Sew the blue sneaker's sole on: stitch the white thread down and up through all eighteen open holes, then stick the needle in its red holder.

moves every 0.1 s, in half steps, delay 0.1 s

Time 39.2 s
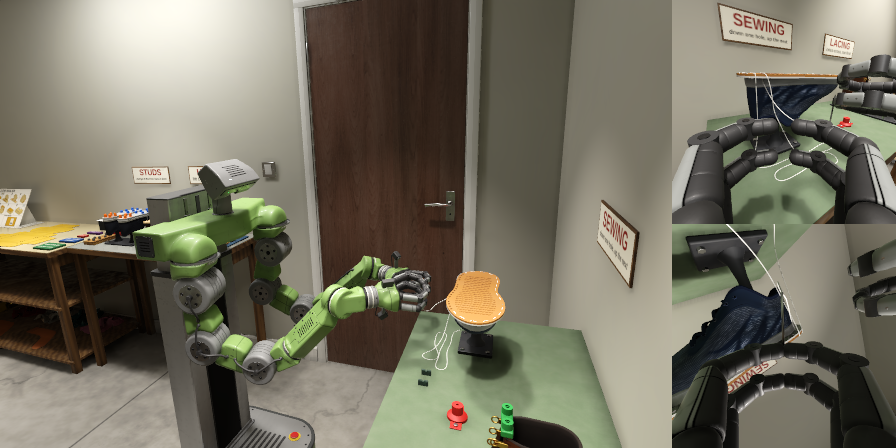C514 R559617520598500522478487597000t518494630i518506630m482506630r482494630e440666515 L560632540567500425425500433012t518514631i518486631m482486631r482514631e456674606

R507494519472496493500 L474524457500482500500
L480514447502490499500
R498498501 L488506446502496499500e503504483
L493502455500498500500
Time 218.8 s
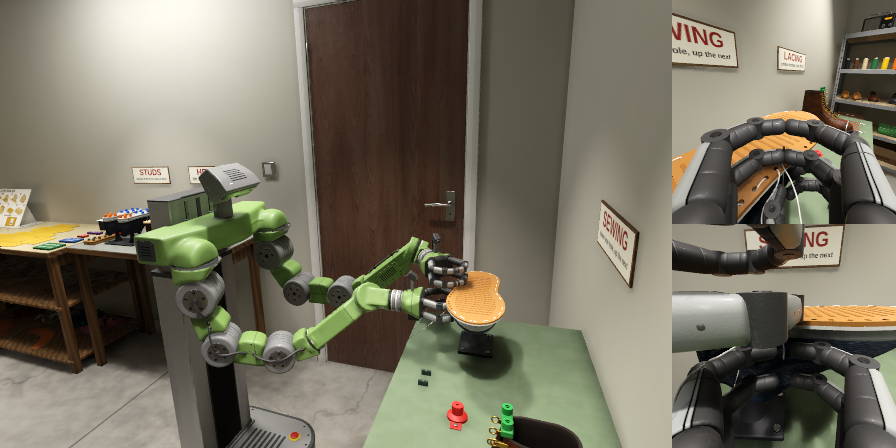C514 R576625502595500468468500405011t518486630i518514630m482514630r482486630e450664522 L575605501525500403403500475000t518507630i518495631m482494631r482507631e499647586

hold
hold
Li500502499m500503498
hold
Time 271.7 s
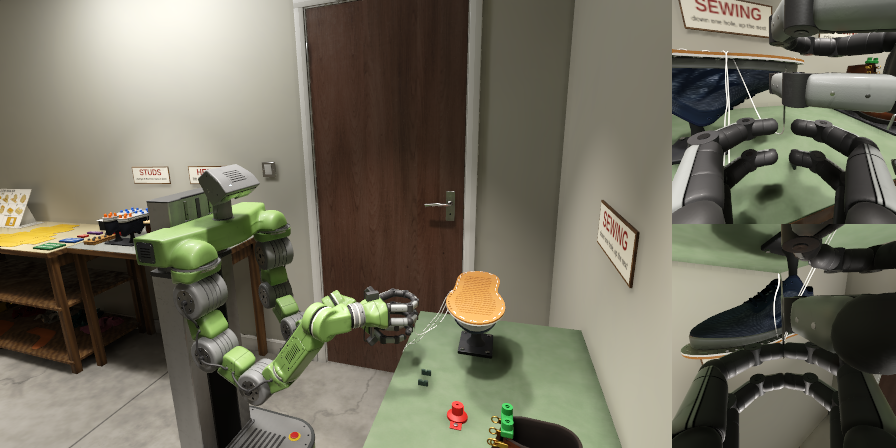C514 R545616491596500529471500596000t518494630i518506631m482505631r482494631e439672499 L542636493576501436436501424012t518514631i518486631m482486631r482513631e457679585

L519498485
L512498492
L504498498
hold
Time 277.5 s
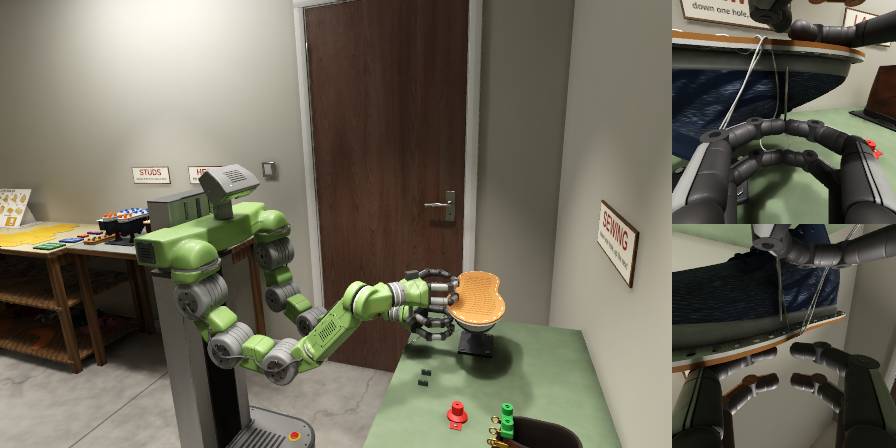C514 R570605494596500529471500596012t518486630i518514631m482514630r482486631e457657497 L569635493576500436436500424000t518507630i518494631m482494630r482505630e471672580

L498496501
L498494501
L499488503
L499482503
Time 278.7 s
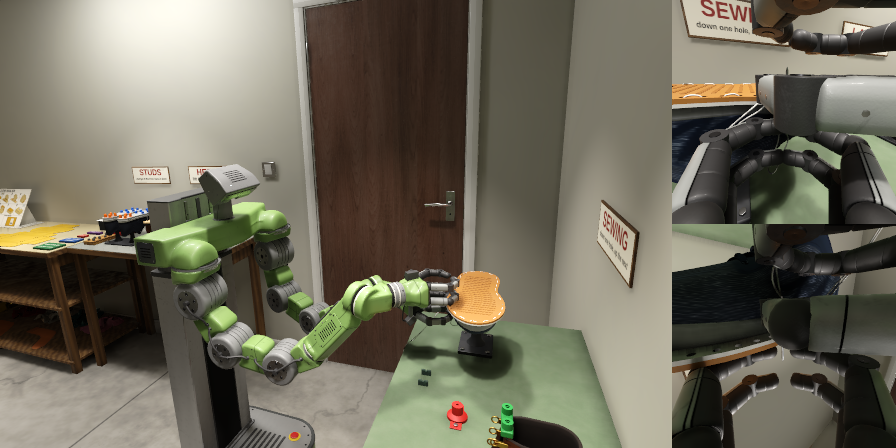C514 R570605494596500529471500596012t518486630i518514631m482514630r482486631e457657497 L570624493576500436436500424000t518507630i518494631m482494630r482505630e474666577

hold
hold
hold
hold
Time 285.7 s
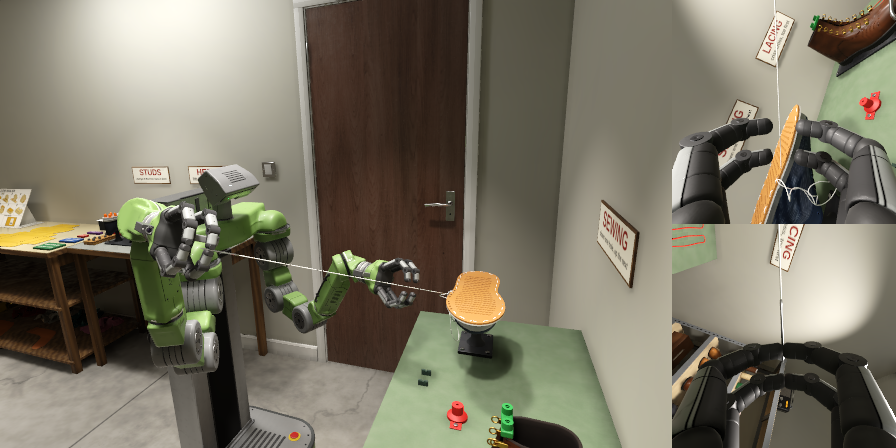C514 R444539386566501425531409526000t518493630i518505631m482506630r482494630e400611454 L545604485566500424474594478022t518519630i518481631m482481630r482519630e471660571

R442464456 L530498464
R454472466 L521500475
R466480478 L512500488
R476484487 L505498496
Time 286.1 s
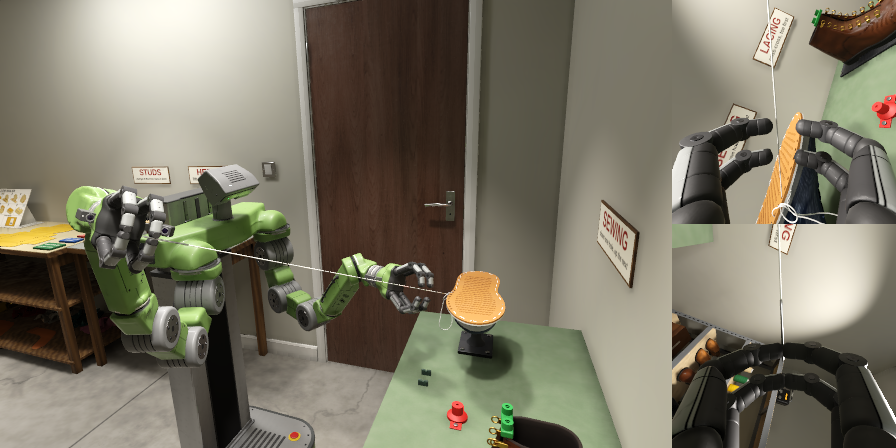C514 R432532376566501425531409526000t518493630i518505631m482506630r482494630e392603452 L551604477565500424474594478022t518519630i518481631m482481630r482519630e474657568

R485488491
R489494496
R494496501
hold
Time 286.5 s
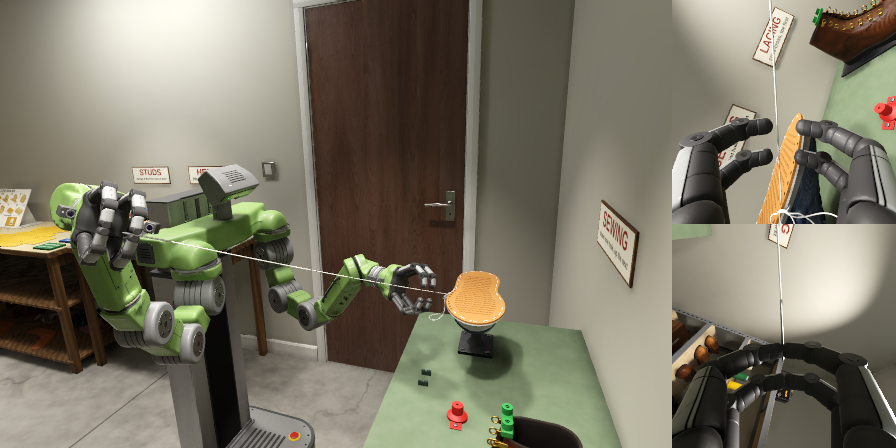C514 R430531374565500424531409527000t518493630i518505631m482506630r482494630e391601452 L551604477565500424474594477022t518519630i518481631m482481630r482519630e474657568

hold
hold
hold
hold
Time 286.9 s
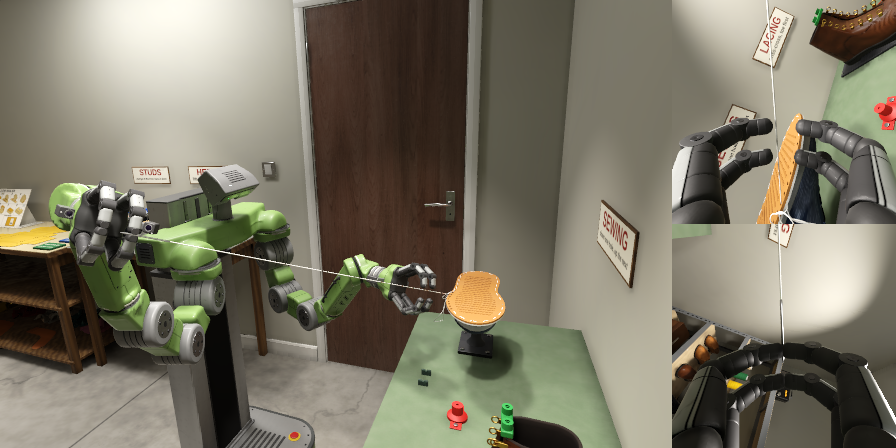C514 R430531374565500424531409527000t518493630i518505631m482506630r482494630e391601452 L551604477565500424474594477022t518519630i518481631m482481630r482519630e474657568

R500496504 L500498504
hold
hold
hold
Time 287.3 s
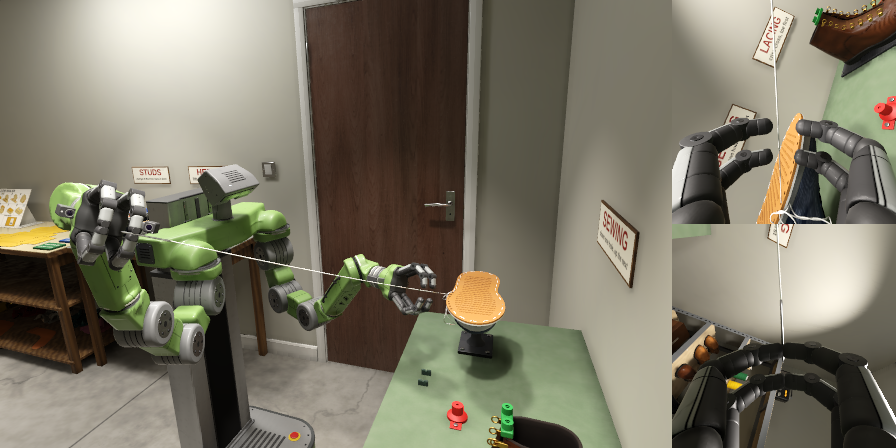C514 R430530374565500424531409527000t518493630i518505631m482506630r482494630e391601452 L551604477565500424474594477022t518519630i518481631m482481630r482519630e474657568

hold
hold
hold
hold
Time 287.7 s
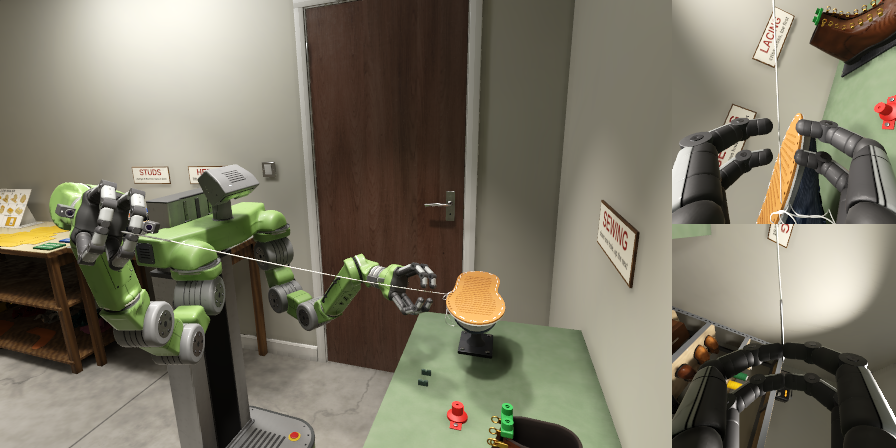C514 R430530374565500424531409527000t518493630i518505631m482506630r482494630e391601452 L551604477565500424474594477022t518519630i518481631m482481630r482519630e474657568

hold
hold
hold
hold
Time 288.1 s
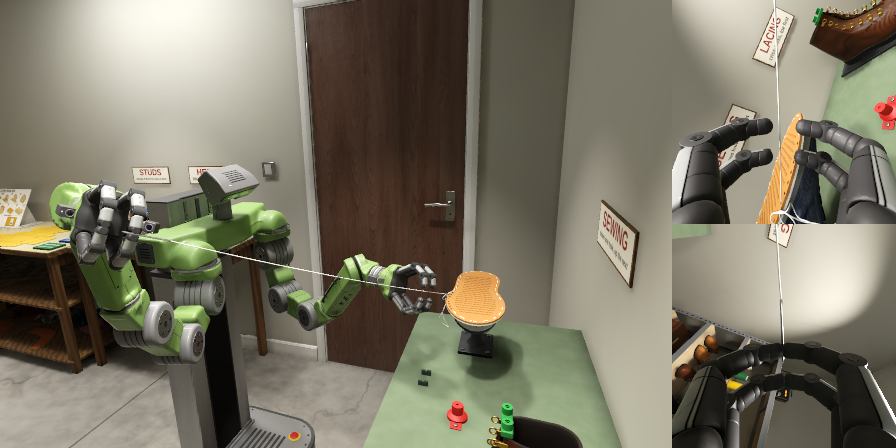C514 R430530374565500424531409527000t518493630i518505631m482506630r482494630e391601452 L551604477565500424474594477022t518519630i518481631m482481630r482519630e474657568

hold
hold
hold
hold
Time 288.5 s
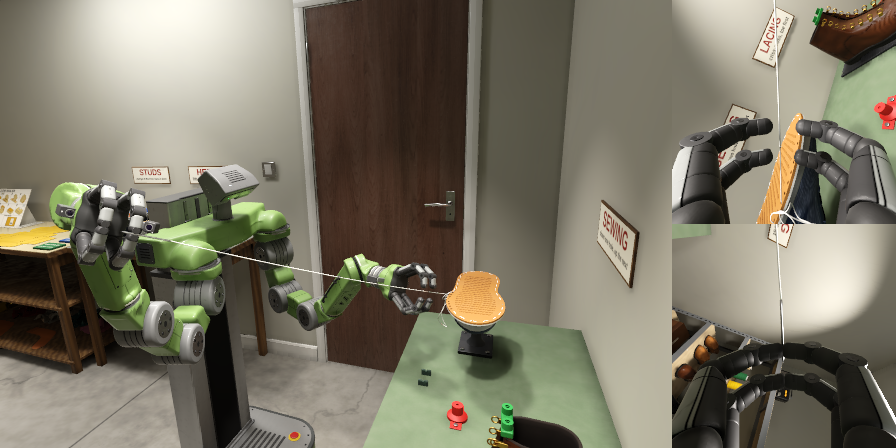C514 R430530374565500424531409527000t518493630i518505631m482506630r482494630e391601452 L551604477565500424474594477022t518519630i518481631m482481630r482519630e474657568

hold
hold
hold
hold
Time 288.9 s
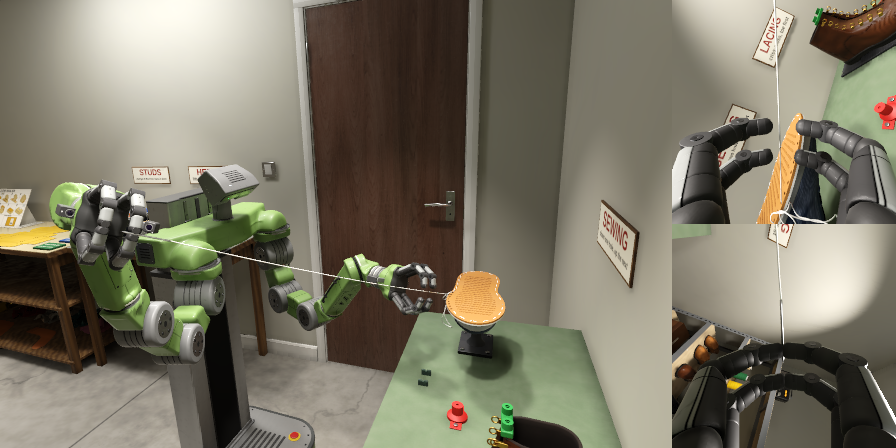C514 R430530374565500424531409527000t518493630i518505631m482506630r482494630e391601452 L551604477565500424474594477022t518519630i518481631m482481630r482519630e474657568

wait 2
L498496505
L498494505499500503500
L500492504497500503500
L500492504496500502500t500496500i500503500m500502500r500497500
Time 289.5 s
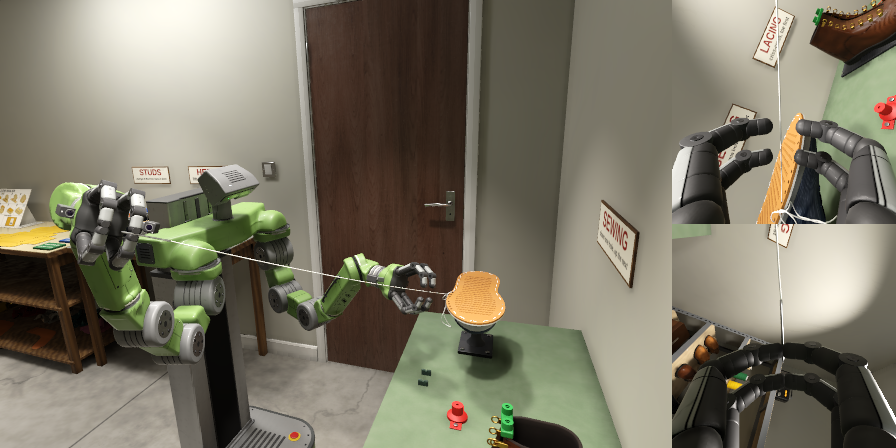C514 R430530374565500424531409527000t518493630i518505631m482506630r482494630e391601452 L551603477565500424473593477022t518519630i518481631m482481630r482519630e474656568

L500494504496500502500t500494500i500505500m500505500r500495500
Li500505500
Lt500497500i500505500m500505500r500495500
Lt500498500i500505500m500505500r500495500
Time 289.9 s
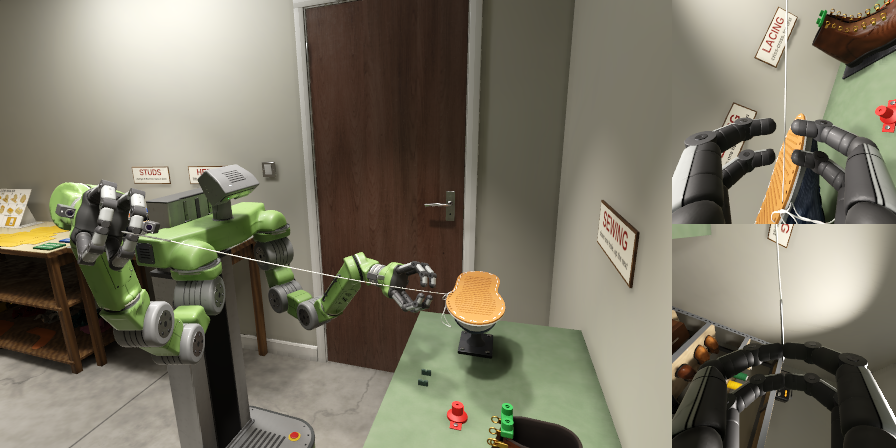C514 R430530374565500424531409527000t518493630i518505631m482506630r482494630e391601452 L551603478565500424472593475010t518513630i518486631m482486630r482514630e474656568

Lt500498500i500505500m500505500r500495500
Lt500497500i500505500m500505500r500495500
Lt500497500i500505500m500505500r500495500
Lt500496500i500505500m500505500r500495500
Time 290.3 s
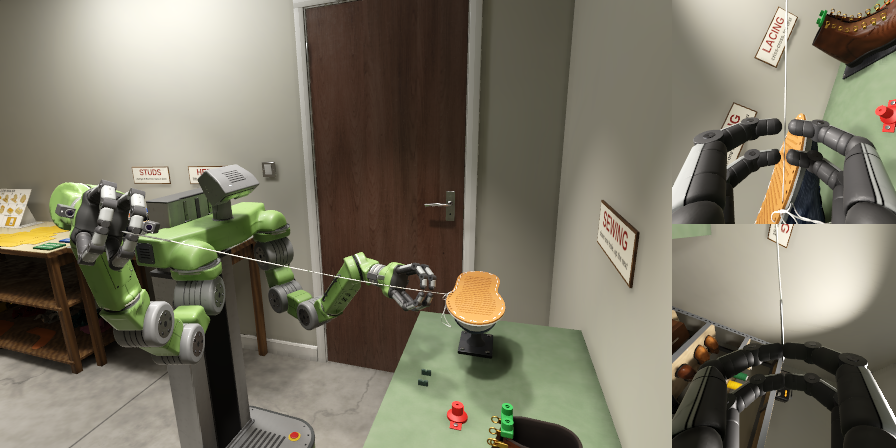C514 R430530374565500424531409527000t518493630i518505631m482506630r482494630e391601452 L551603478565500424472593475001t518510630i518492631m482491630r482508631e474656568

Lt500496500i500504500m500505500r500496500
R501500506 Lt500496500i500504500m500505500r500495500
R508506518504498494500 Lt500496500i500506500m500506500r500494500
R522514534508496490500 L498494505496500502500t500495500m500506499r500494499
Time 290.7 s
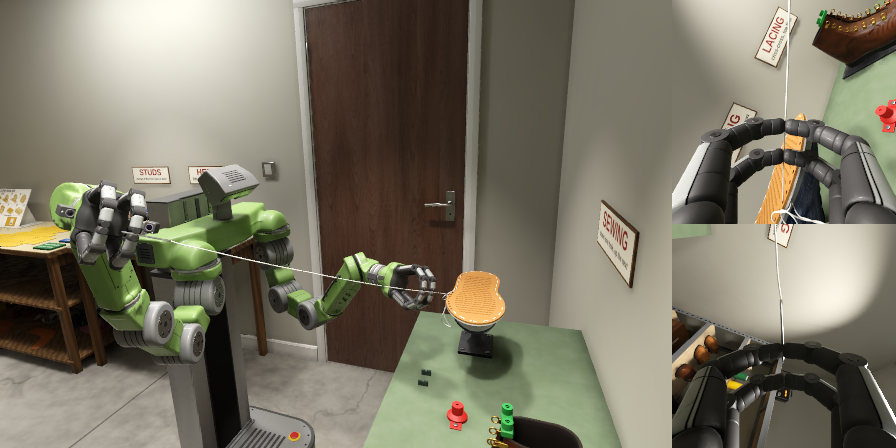C514 R430531375566500424530408526000t518493630i518505631m482506630r482494630e392602452 L551603478565500424472593475000t518507631i518495632m482494632r482506632e474656568

R542528558516494482500 L500480515482502513500t500494499i500505498m500503498r500497498
R560538578522490477500 L502464528464502523500t500496497i500506496m500507496r500493496
R570546591527488472500 L501442541444504537500t500494495i500510493m500510494r500490494
R575550597531486471500 L501426550429508546500
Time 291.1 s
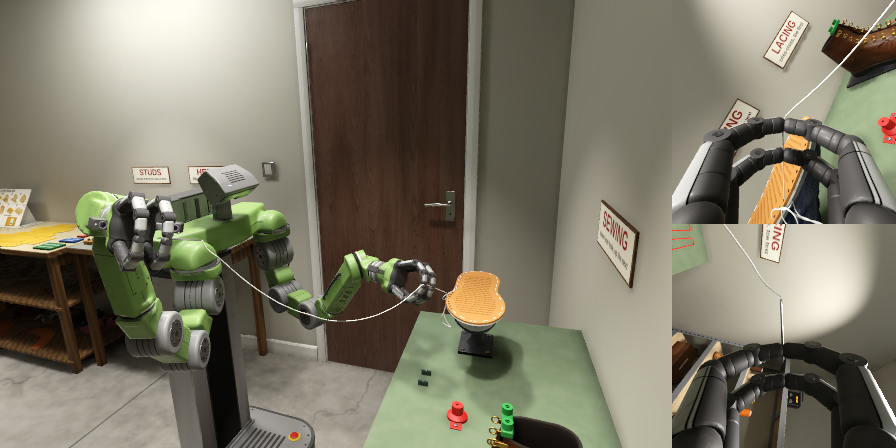C514 R443539390570499429512402513000t518493630i518505631m482506630r482494630e398613457 L552595483565492424457578454000t518506633i518495633m482495633r482506633e475656570

R576552599532486470500 L503416558424512550500
R575552597533486472500 L505416564425514548500
R575552597534486473500 L509414573434510539500
R576552599534484473500 L510414579443508530500
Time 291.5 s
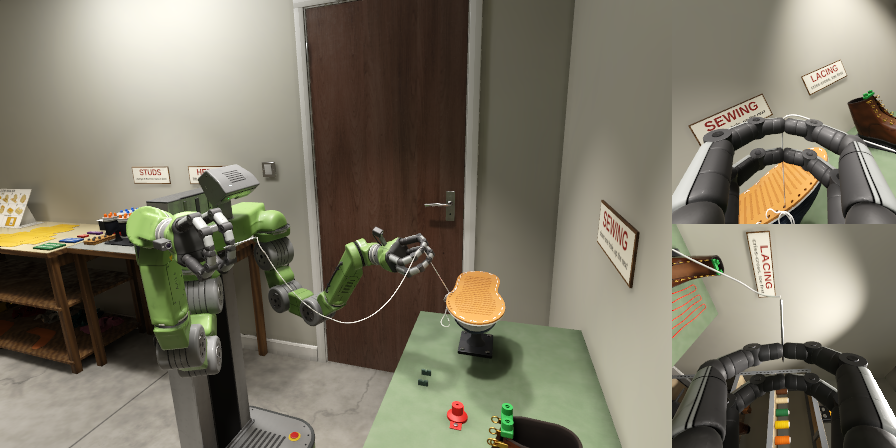C514 R457550408575499434492401492000t518493630i518505631m482506630r482494630e408627467 L553579494564476427434532432000t518506632i518495633m482495633r482506633e478654574

R576552599535484475500 L511414587452504524500
R576552599535486475500 L513414591456502520500
R575552597535486475500 L509408586463500515500
R575552597536486477500 L503406578470500512500
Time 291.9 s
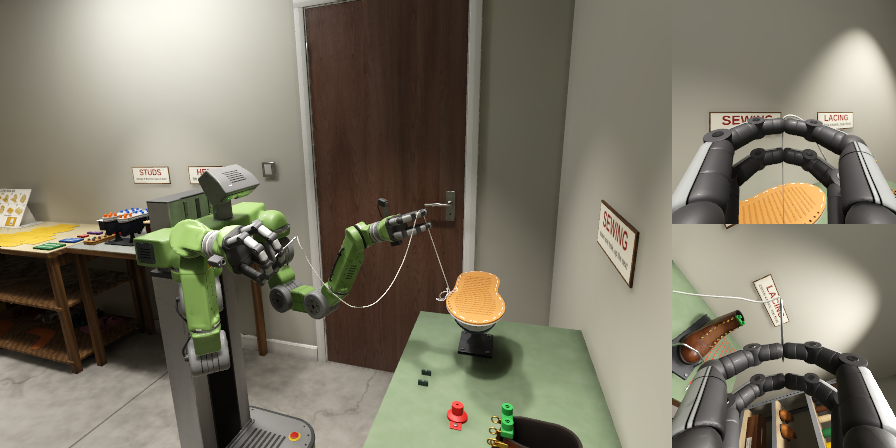C514 R476563432582499443474411463000t518493630i518505631m482506630r482494630e418639480 L556558514568462437430492429000t518506632i518495633m482495633r482506633e482648578

R575552597537486479500 L493404567481500507500
R575552597537486479500 L486408557491500504500
R575552597537486479500 L483414545496500502500
R575554597537486481500 L482424537
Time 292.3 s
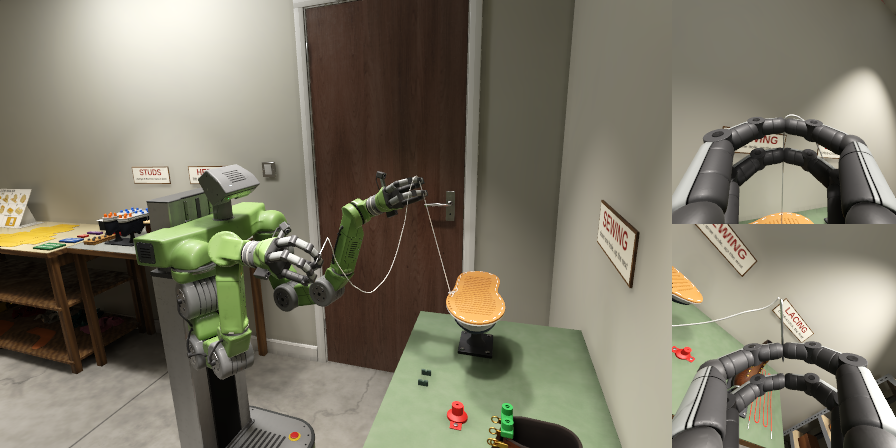C514 R493574453587500451465430438000t518493630i518505631m482506630r482494630e426649495 L554539526569459440430483431000t518506632i518495633m482495633r482506633e486635580

R575554596537486481500 L484434532
R575552596538486482500 L486436531
R575552597538486482500 L485438529
R575552597538486482500 L487440528
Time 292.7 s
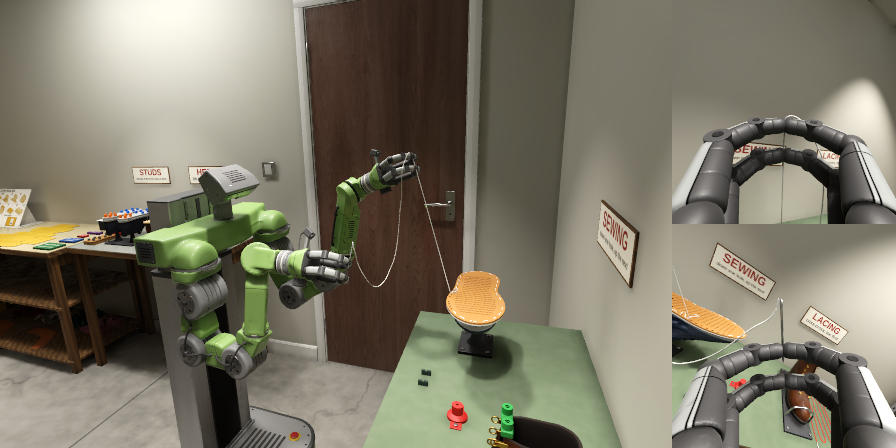C514 R507585471591500458463452420000t518493630i518505631m482506630r482494630e428659509 L552526532569459440430483431000t518506632i518495633m482495633r482506633e489624581

R575554596539486484500e500520529 L487440528e532454498
R574552594537486485500 L485440529
R572552590537488485500 L486442526
R565546585534488489500 L486444526
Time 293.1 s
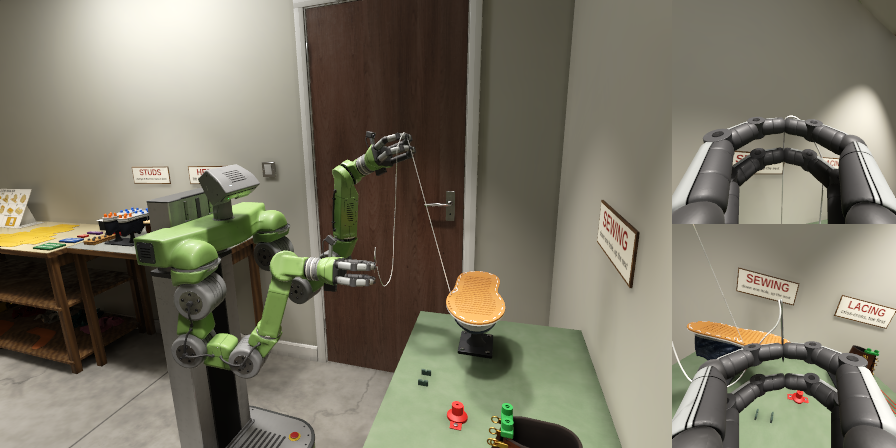C514 R524596492594500467468481407000t518493630i518505631m482506630r482494630e429665518 L549514538569459440430483431000t518506632i518495633m482495633r482506633e493613582

R547534564527490492500 L485450525
R529520539517494494500 L485458520
R513510518507496497500 L489468514
L490476511
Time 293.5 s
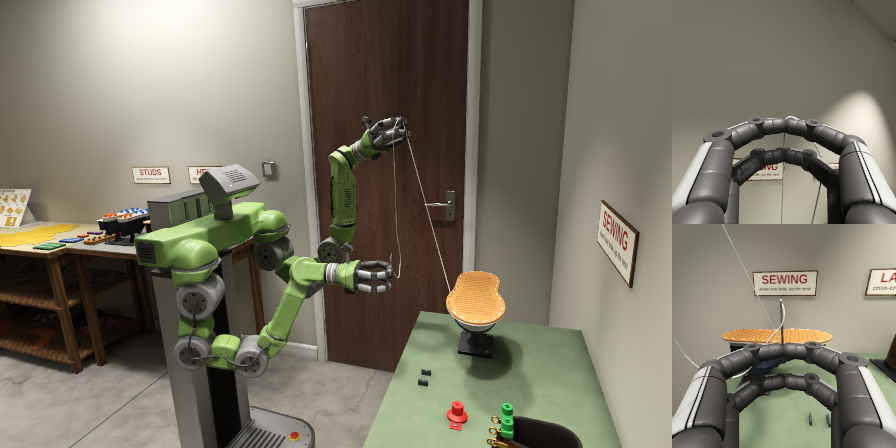C514 R534603504596500473473500404000t518493630i518505631m482506630r482494630e430667521 L548504542569460440430483431000t518506632i518495633m482495633r482506633e493605585

L487482510
L487486510
hold
Re547524501
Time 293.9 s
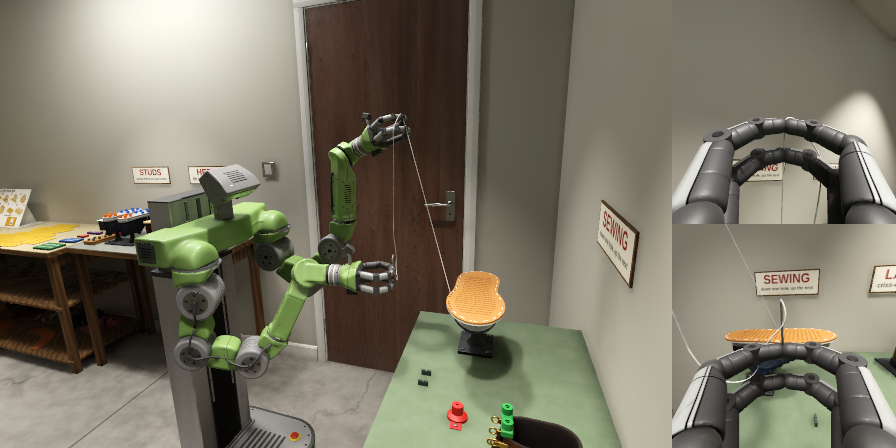C514 R534603504596500473473500404000t518493630i518505631m482506630r482494630e430667521 L548503542569460440430483431000t518506632i518495633m482495633r482505633e493604585

hold
hold
R495496503
hold
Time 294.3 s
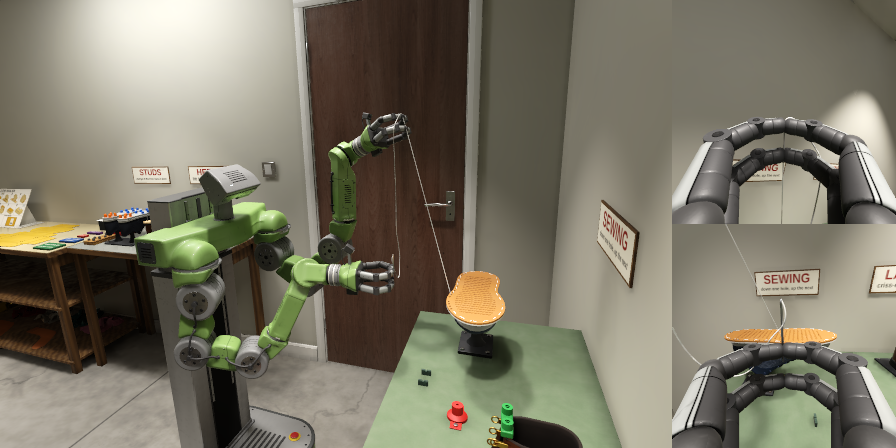C514 R534603504596500473473500404000t518493630i518505631m482506630r482494630e430667521 L548503542569460440430483430000t518506632i518495633m482495633r482505633e493604585

R495498503
hold
hold
hold
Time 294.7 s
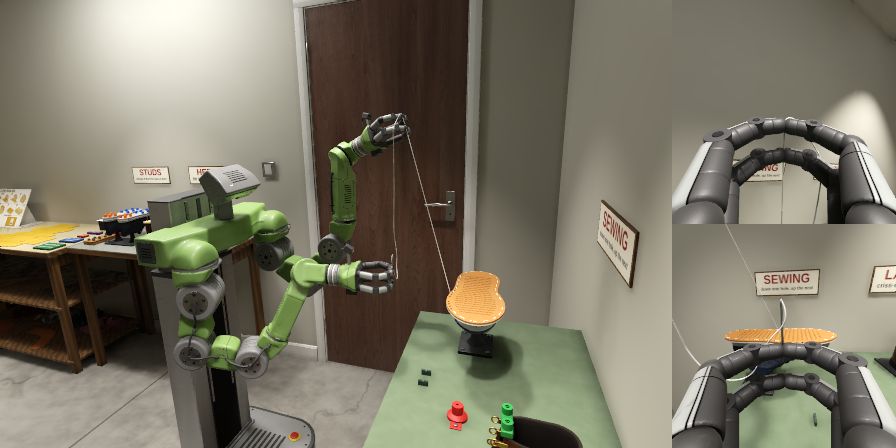C514 R534603504596500473473500404000t518493630i518505631m482506630r482494630e429667521 L548503542569460440430483430000t518506632i518495633m482495633r482505633e493604585

hold
hold
hold
hold
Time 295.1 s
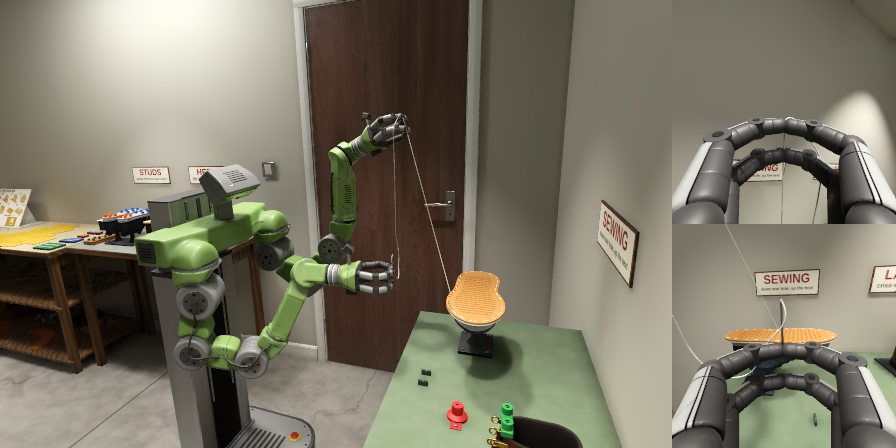C514 R534603504596500473473500404000t518493630i518505631m482506630r482494630e429667521 L548503542569460440430483430000t518506632i518495633m482495633r482505633e493604585

hold
hold
hold
hold
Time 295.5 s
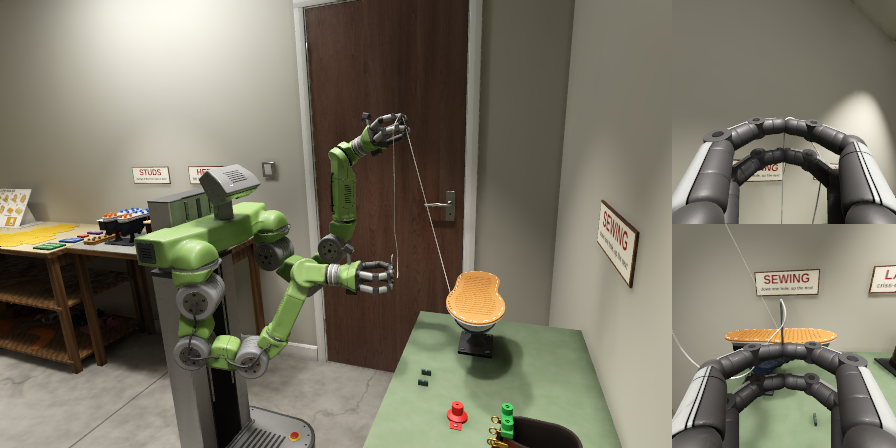C514 R534603504596500473473500404000t518493630i518505631m482506630r482494630e429667521 L548503542569460440430483430000t518506632i518495633m482495633r482505633e493604585

hold
hold
hold
hold
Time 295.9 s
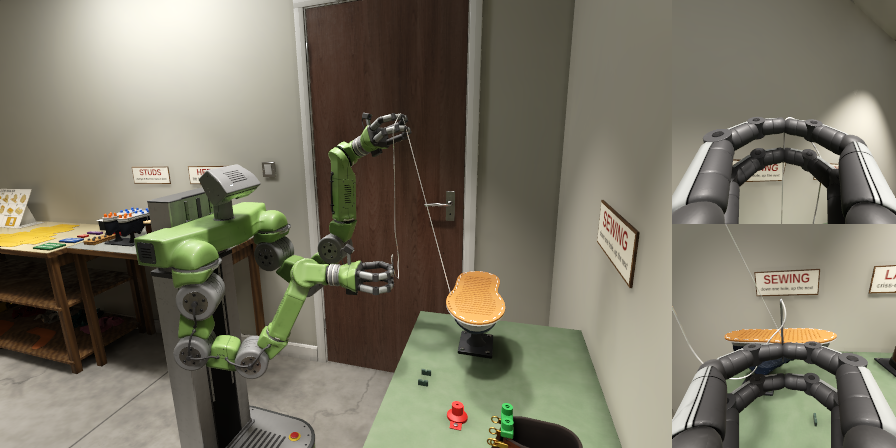C514 R534603504596500473473500404000t518493630i518505631m482506630r482494630e429667521 L548503542569460440430483430000t518506632i518495633m482495633r482505633e493604585

L488506512505500502500
L489528518511498506500
L488562527522498514500
L494594529532498523500
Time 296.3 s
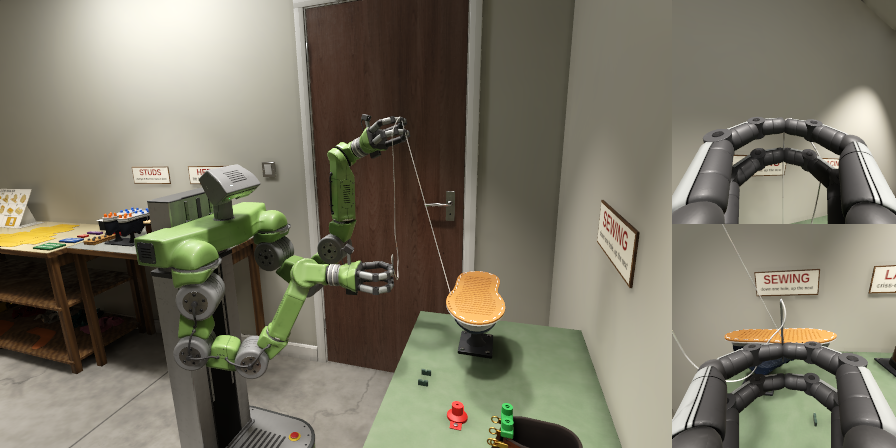C514 R533603504596500473473500404000t518493630i518505631m482506630r482494630e429667521 L547508544571466439431485429000t518506632i518495633m482495633r482505633e492606588

L500616529538498526500
L502624528542500529500
L500624529545500530500e497518532
L498622529545502530500
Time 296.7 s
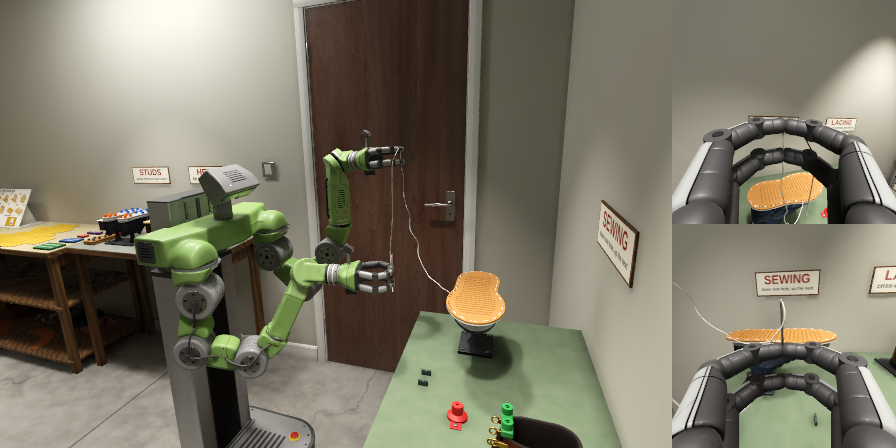C514 R534603504596500473473500404000t518493630i518505631m482506630r482494630e430667521 L546538552575502434434494425000t518506632i518495633m482495633r482505633e490612596

L499616522542502529500
L500612515542502529500
R497498499 L501608506541504532500
L504602498539504533500
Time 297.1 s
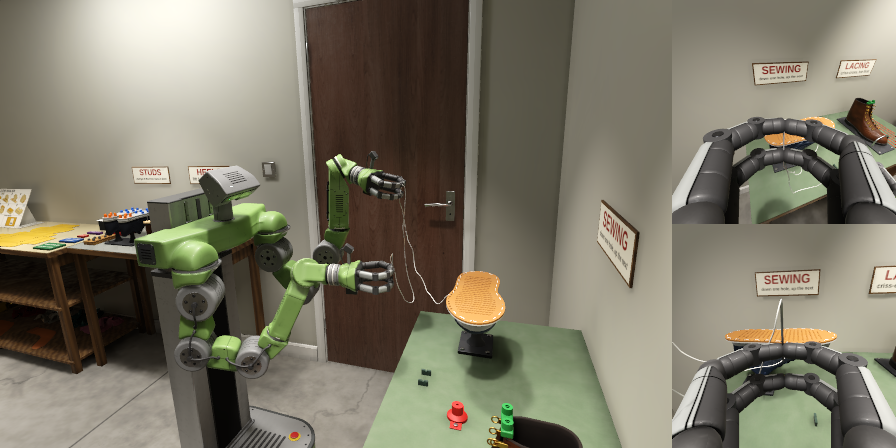C514 R534603504596500473473500404000t518493630i518505631m482506630r482494630e430667521 L547561555571533438434502425000t518506632i518495633m482495633r482505633e485615599

L505598496537504532500t500499497i500504496m500504496r500496496
R500500500 L505590497533504529500t500508499i500493498m500493498r500507498
R511504506e500500500 L504574500528504522500t501513499i500486498m500486498r500514498e509502487
R529510515 L501554502521506517500t501512500i500485499m500486499r500514499e506502493
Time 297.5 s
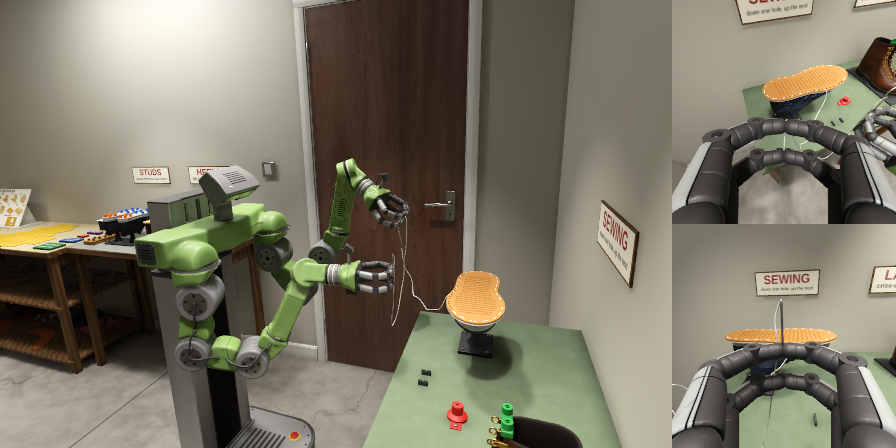C514 R535604505596500473473500404000t518493630i518505631m482506630r482494630e430667521 L548584555558564449430506429007t518513631i518490631m482489631r482511631e484615596

R555520523 L501536506510506508500i500490500e500504504
R573528530e520498506 L500520513498508501500t500496499i500502500m500502500r500498500e505520515
R569528530 L500506520479512488500r500495500
R551518525 L500494520462518474500t500496500
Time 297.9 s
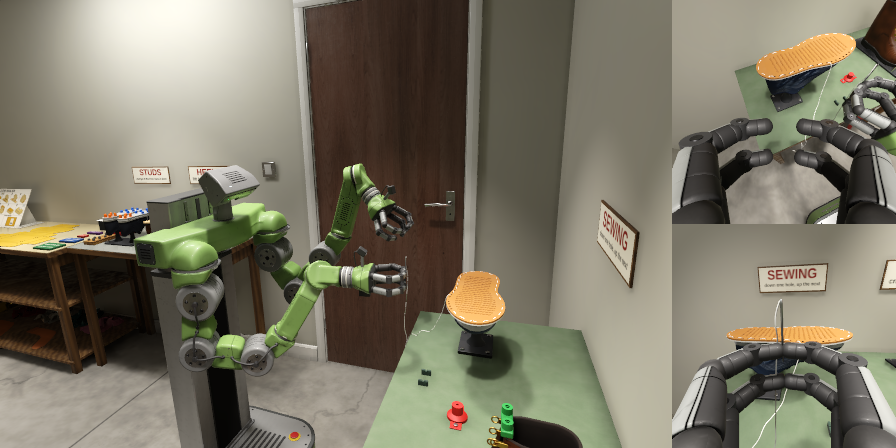C514 R547609509596500473473500404000t518493630i518505631m482506630r482494630e435665524 L548589557554565447426506433017t519516630i518483630m482483631r482517631e486621599

R529510515 L498496496452528467500
R510502507 L499502463447534467500
R500500500 L500512423450536472500
L503518395455538479500
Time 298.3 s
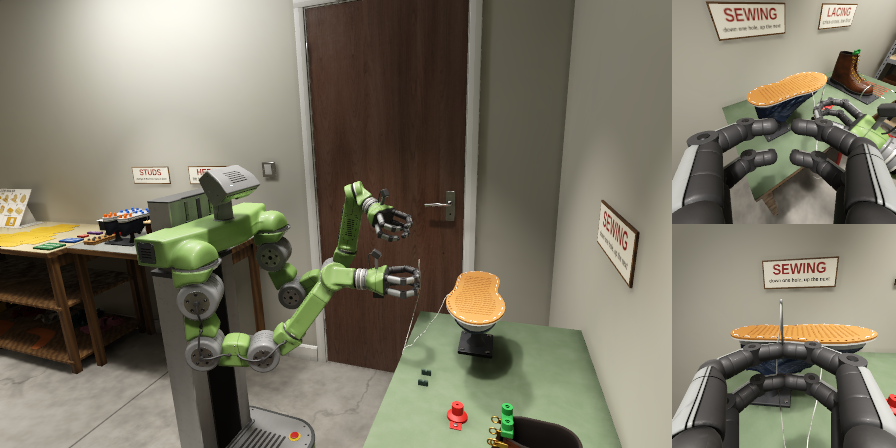C514 R553611512596500473473500404000t518493630i518505631m482506630r482494630e437665525 L548589550548525416413502450012t519514631i518486630m482486631r482514630e491645605

L504520388462534484500
Re509508500 L504516395469528490500e494538478
L504510408480518494500
L504506421488508497500
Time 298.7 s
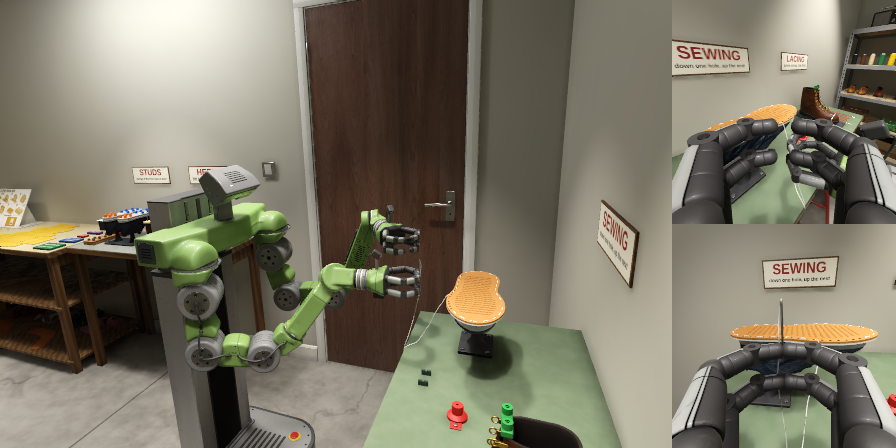C514 R553611512596500473473500404000t518493630i518505631m482506630r482494630e438666525 L549592528531503405405500469012t519514631i518486630m482486631r482514630e489655598

L501500445
L499498465
L499498483
hold
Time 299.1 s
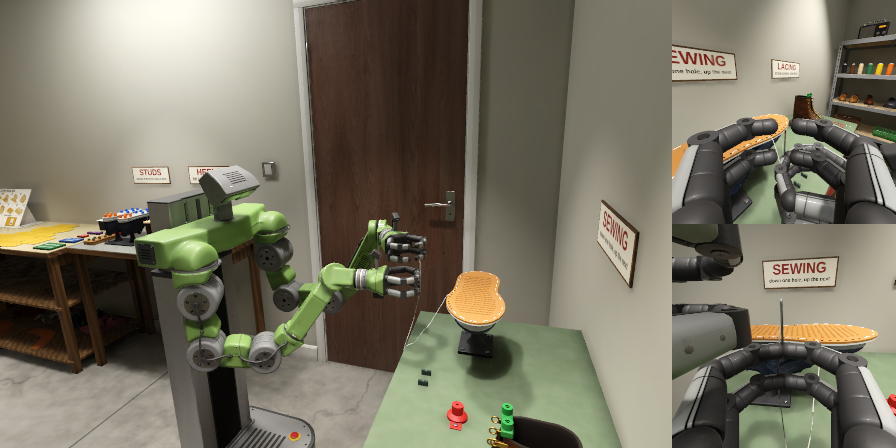C514 R553611512596500473473500404000t518493630i518505631m482506630r482494630e438666525 L550592519530500405405500470012t519514631i518486630m482486631r482514630e489655593

hold
hold
hold
hold
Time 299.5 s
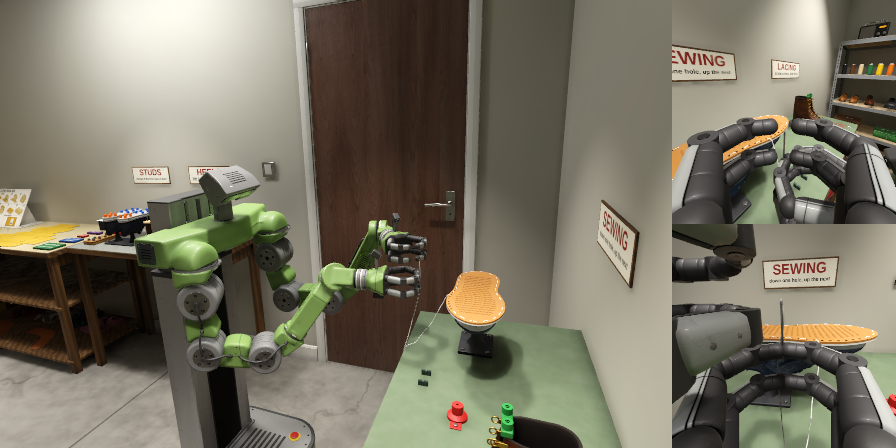C514 R553611512596500473473500404000t518493630i518505631m482506630r482494630e438666525 L550592519530500405405500470012t519514631i518486630m482486631r482514630e489655593

R498500496 L497498497
hold
hold
hold
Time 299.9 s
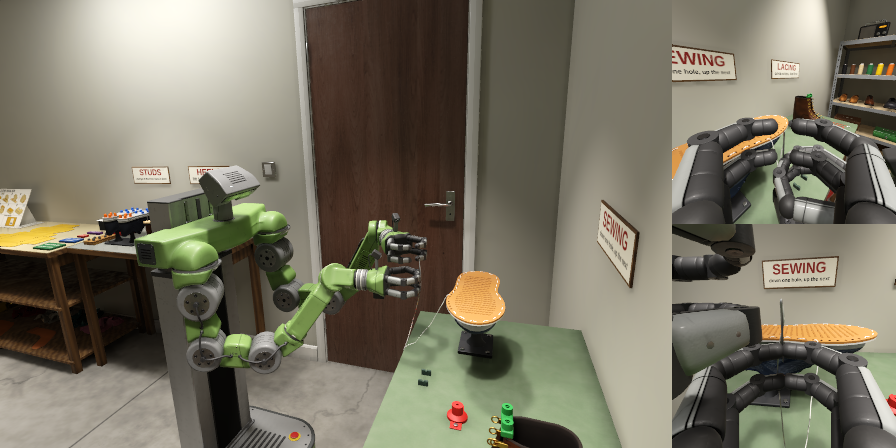C514 R553611512596500473473500404000t518493630i518505631m482506630r482494630e438666524 L550592519530500405405500470012t519514631i518486630m482486631r482514630e489655593

hold
hold
hold
hold
